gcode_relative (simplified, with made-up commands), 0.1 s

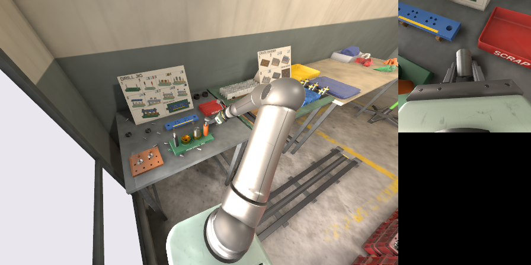R 603 -201 16, 57 41 -71, 59 -81 0, 35. Base. Head -22 46. Camera 7 120 600, 64 -26 -72, -37 -93 0

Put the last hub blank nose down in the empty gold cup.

G91 G1 X-1.8 Y2.8 Z12.8 A0.0 B0.0 C0.0 S21.7
